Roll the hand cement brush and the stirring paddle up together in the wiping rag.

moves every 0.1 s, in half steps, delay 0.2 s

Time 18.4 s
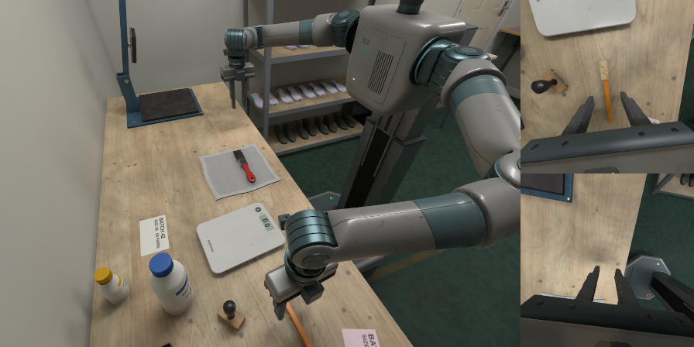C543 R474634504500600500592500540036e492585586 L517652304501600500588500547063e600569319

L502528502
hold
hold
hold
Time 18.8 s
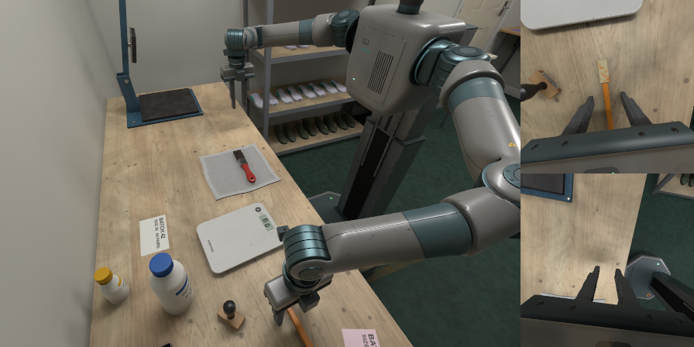C543 R474634504500600500592500540036e492585586 L517658304501600500588500547063e599572319

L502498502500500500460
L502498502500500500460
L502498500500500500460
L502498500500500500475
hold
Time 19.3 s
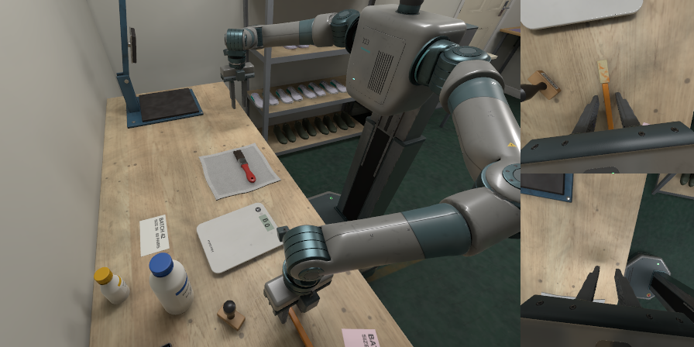C543 R474634504500600500592500540036e492585586 L517658304500600500588500547024e599572319

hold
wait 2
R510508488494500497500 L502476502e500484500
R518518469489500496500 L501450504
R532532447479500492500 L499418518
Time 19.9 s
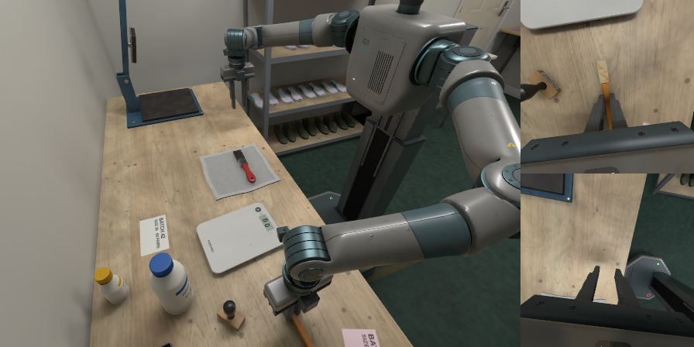C543 R474634504500600499592500540036e492585586 L517658304501600500588500547013e599572319

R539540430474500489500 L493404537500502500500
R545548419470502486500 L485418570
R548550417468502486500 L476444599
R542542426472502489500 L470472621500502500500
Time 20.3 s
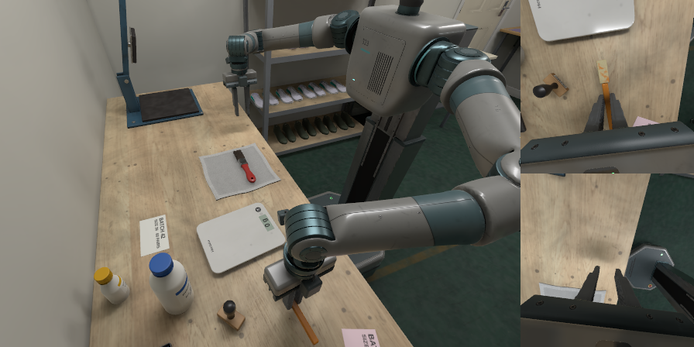C543 R480641493506599486592500540036e493591584 L516644309500600500589500546014e601565318

R533532443477500492500 L466486630
R519518465 L468494632502504500500
R511508484492500497500 L468494632e443498520
L468496632e439496523
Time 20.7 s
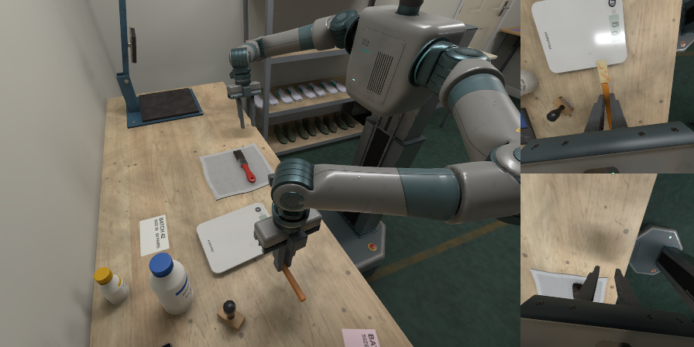C543 R486647482512596473592500539036e494598583 L510641330500600499589501545013e595564320

L468494632502502500500
L468496632
L468494632500502500500
L468496632
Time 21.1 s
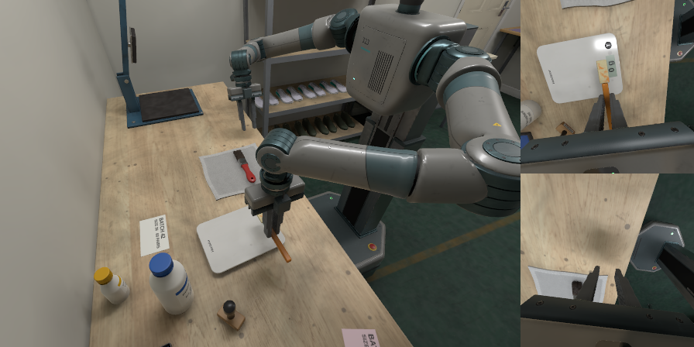C543 R486648482512595472592500539036e495598583 L505640352500600500590500544013e585564324

L468494632500504500500
L468494630
L468494630e414498558
L468496630502502500500e413498563
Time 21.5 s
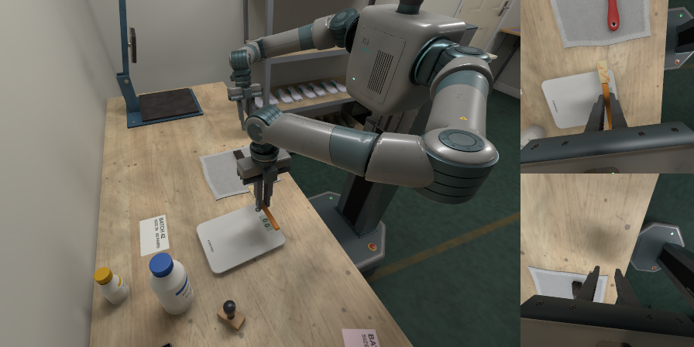C543 R486648482512595472592500539036e495598583 L499640375500600499590500543013e572564331

R502498500 L468496630
L468496630502504500500
L468494630
L468494632
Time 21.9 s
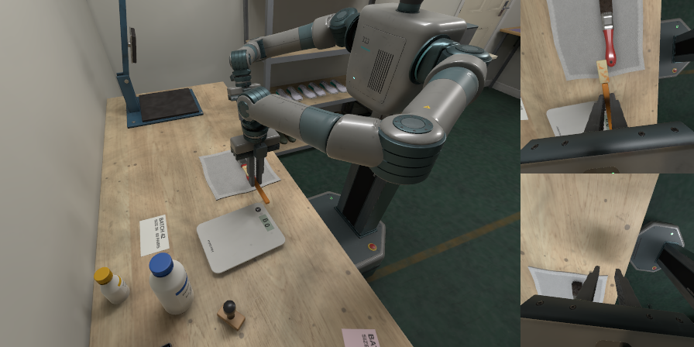C543 R486648482512595472592500539036e495597583 L493639397500600500591500542013e558564342

L468494630500502502500
L468496628
L470500621500502502500
L479516592
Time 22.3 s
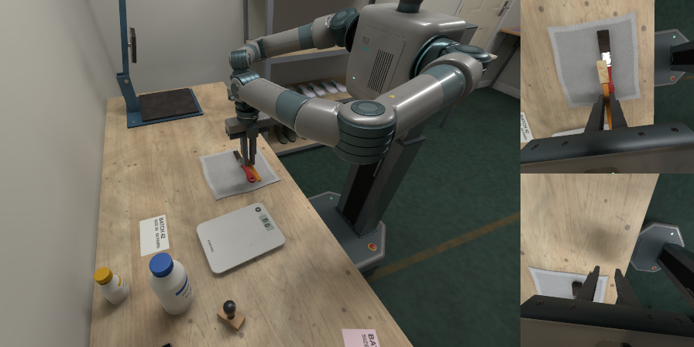C543 R486648482512595472592500539036e495597583 L488639417500600500591500540013e547564353

L487530559502502500500
L495530528
hold
hold
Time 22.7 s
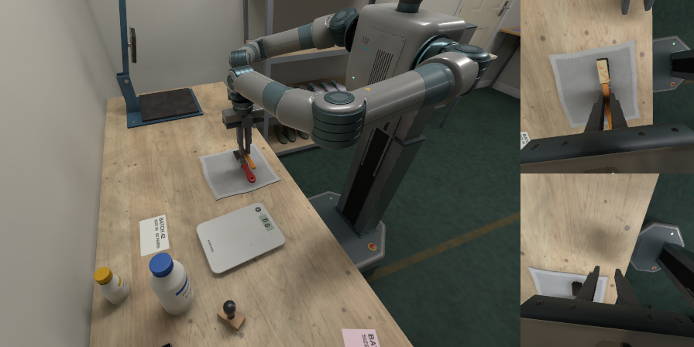C543 R486648482512595471592500539036e495597583 L484642432500600500592500539013e538566366

hold
hold
R502498500 L504510499
L502524498
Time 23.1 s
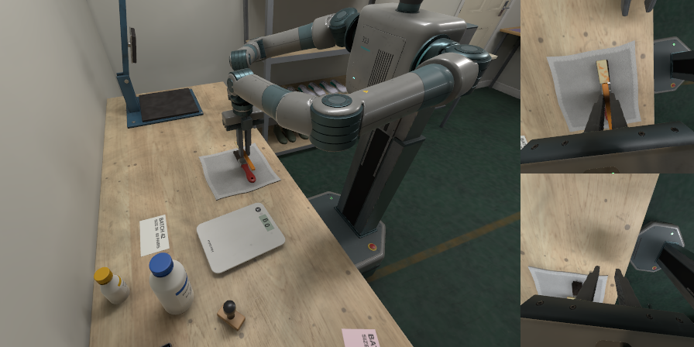C543 R486648482512595471592500539036e495597583 L484643433500600500592500539013e538568367

L502538498
L502542498
L504538499
L504530499
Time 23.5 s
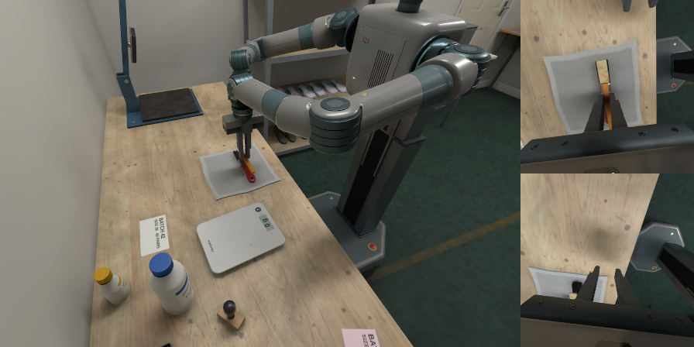C543 R486648482512595471592500539036e495597583 L484649432500600500592500539013e538571367

L502518498
L502508498500500502510
L502502500500500500508
hold
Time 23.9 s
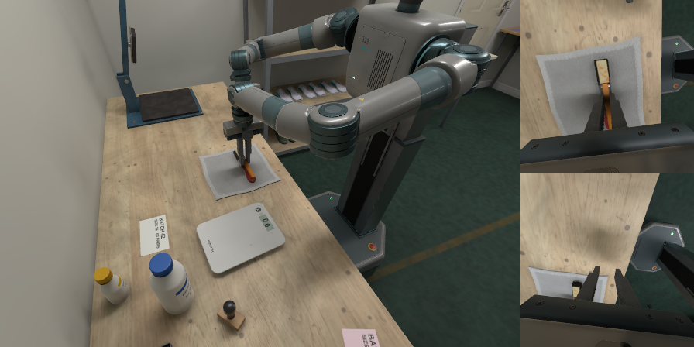C543 R486648482512595471592500539036e495597583 L484653432500600500592500539023e538574368

L504498501500500500500
R503498496 L504494499
R508498487 L504480499
R513498474 L507462497500500500503
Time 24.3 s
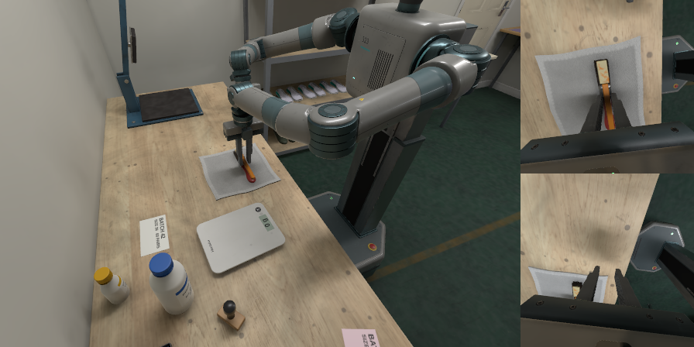C543 R486648482512595471592500539036e495597583 L484653433500600500592500539021e538574368

R522498457502500502500 L520446493504500503500e511466475
R527498442 L539442489511500506505
R536496425504498503500 L567464480519500508500
R537496417 L590490474525500511505
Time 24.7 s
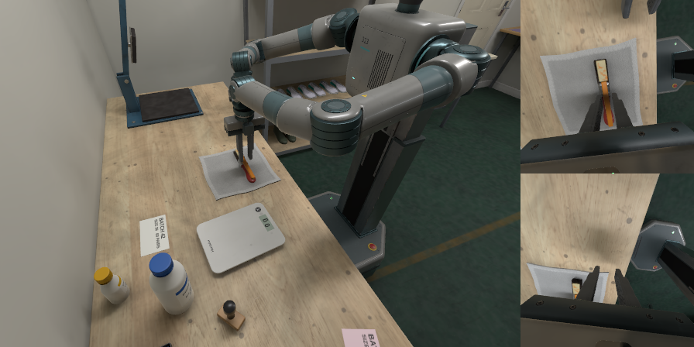C543 R489648476512595472592500539036e492600577 L486646432499600502592500539029e540569364

R539498418504500501500 L603512472528500511500
R534498425 L600518474528500511500
R527496440502500500500 L585516479525500509500
R522498455 L566510486519500506500
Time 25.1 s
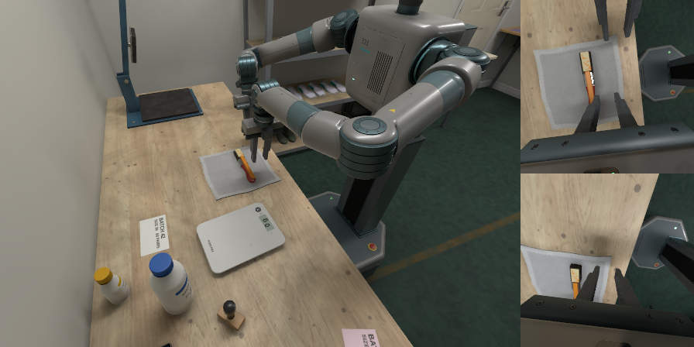C543 R494648462511596474592500539036e488604562 L501646427492598517592501539034e554573346

R513498474 L540506493
L521502498506500501503
hold
R502498500 L502500500500500500500
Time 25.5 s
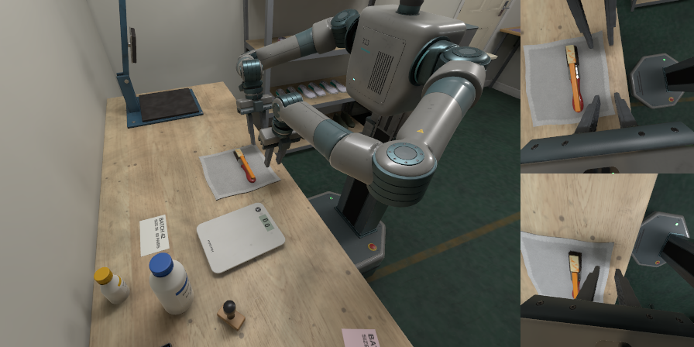C543 R497648456511596475592500540036e486605555 L510647425489596525592500539037e564577338

L502498500
hold
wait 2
R504514501 L502514500
R504530501 L504530501
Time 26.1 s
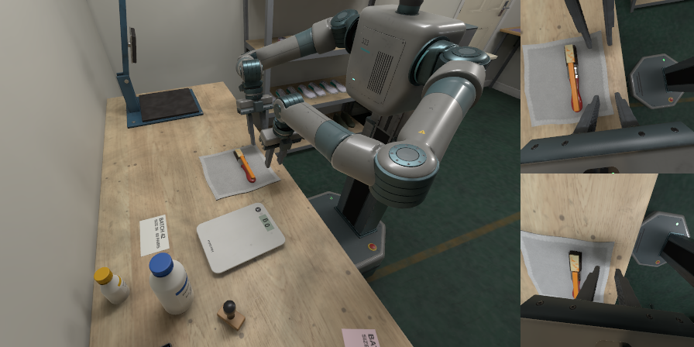C543 R497647456511596474592500540036e486605555 L510648425489596525592500539037e565577338

R504544501 L504544501
R502546500 L504546501
R502540500 L504540501
R502532500 L502532500
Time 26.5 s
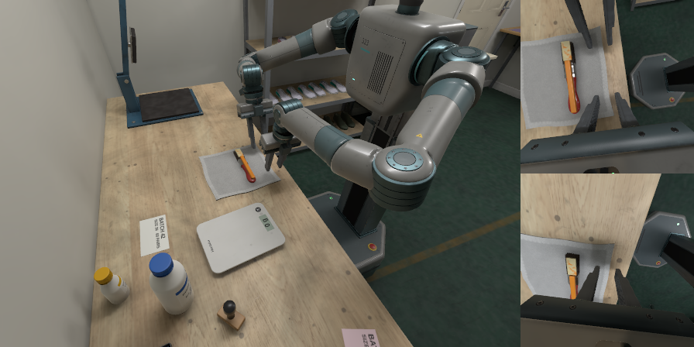C543 R497654456512596474592500540036e488608556 L510654425489596525592500539037e565581338

R502520500 L502520500
hold
hold
R502504500502500500500
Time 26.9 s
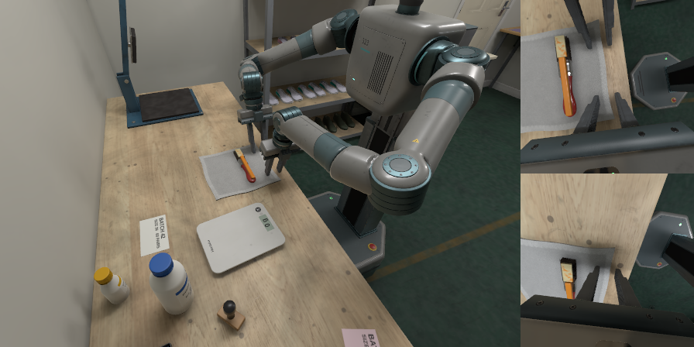C543 R497658456511596474592500540036e489610557 L510658425489596525592500539037e565584339

R502504500502500500464 L502504500500500498463
hold
hold
hold
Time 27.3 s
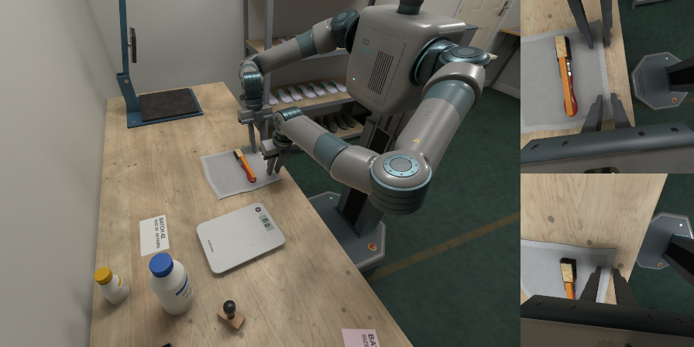C543 R497658456511596474592500540013e489610556 L510658425489596525592501539006e565584339

hold
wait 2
R500482500 L502484498
R494460497500500498500 L496462497500500498500
R481438491504500489500 L483438491504500489500
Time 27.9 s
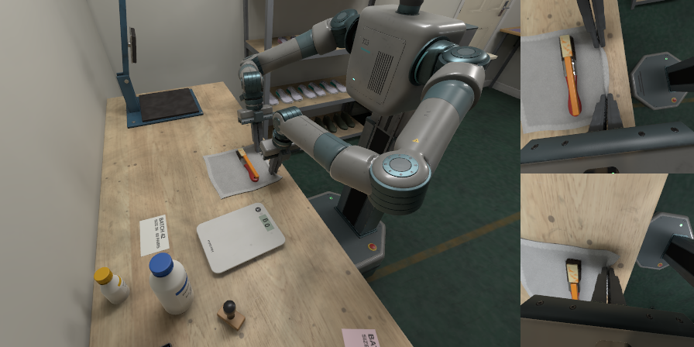C543 R497657456511596475592500540004e489610556 L510657425489596525592500539004e565584339

R468428486510500477500 L470426484508500477500e476454510
R455434480516500466500 L455434480514500466500e466460520
R443448475519500461500 L443450475517500460500
R436468472520500459500 L436470474520500459500
